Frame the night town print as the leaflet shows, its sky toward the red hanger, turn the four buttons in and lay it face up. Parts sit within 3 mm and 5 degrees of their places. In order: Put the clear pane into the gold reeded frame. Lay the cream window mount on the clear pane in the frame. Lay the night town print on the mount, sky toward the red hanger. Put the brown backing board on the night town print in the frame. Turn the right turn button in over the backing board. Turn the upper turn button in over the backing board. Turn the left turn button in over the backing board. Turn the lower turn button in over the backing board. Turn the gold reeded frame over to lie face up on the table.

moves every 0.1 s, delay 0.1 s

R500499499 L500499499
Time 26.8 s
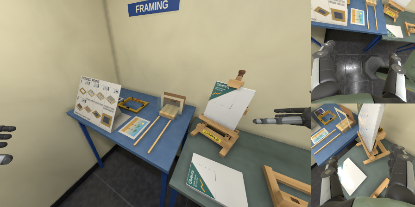C531 R609568331469559574594510532126t500425645i523574647m500574647r477574647e573483275 L402557293552568552581481444126t500576645i523426647m500426647r477426647e387509174 E487531

R500498499 L500498499
R500495499e500495500 L500495499e500495500
R501490499e501490500 L501490499e500490500
R501485499e501485500 L501485499e500485500
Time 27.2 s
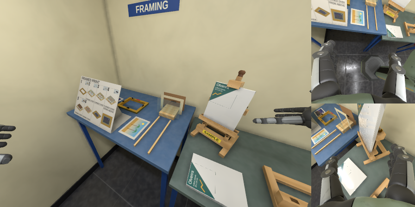C531 R609568331469560574594510532126t500425645i523574647m500574647r477574647e572483275 L402557293552568552581481444126t500576645i523426647m500426647r477426647e387510174 E487531

R501482499e501482500 L501481498e500482500
R500478498e499479500 L500477498e500480500
R500474498e497478499 L500474499e500479500
R500474499e498479499 L500475499e500479500
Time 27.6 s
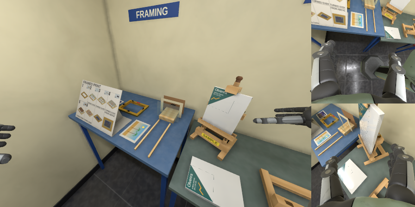C531 R609567331469559574594510532126t500425645i523574647m500574647r477574647e572482275 L402557293552568552581481444126t500576645i523426647m500426647r477426647e387510174 E487531

R500478499e500479500 L500479499e500479500
R500479499e500479500 L500478499e500479500
R501478499e500479499 L501478499e500479500
R501479499e501479500 L501479499e500479500
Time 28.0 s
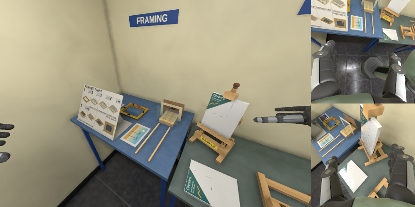C531 R609566331469560574594510532126t500425645i523574647m500574647r477574647e572482275 L402556293552568552581481444126t500576645i523426647m500426647r477426647e387509174 E487531

R500479499e501479501 L500479498e500479500
R500479499e500479500 L500478498e500479500
R500479499e500479500 L500479499e500479500
R500479499e500479500 L501479499e500479500
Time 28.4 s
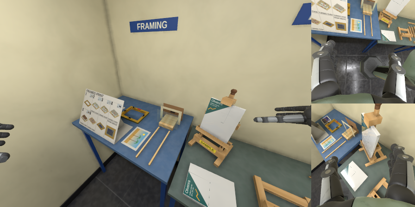C531 R609566331469560574594510532126t500425645i523574647m500574647r477574647e572483275 L402556293552568552581481444126t500576645i523426647m500426647r477426647e387511174 E487531

R500478499e500479500 L501478499e500479500
R501479498e501480500 L500479499e500479500
R501479498e501480500 L500479499e500480500
R500479499e500480500 L500479499e500480500
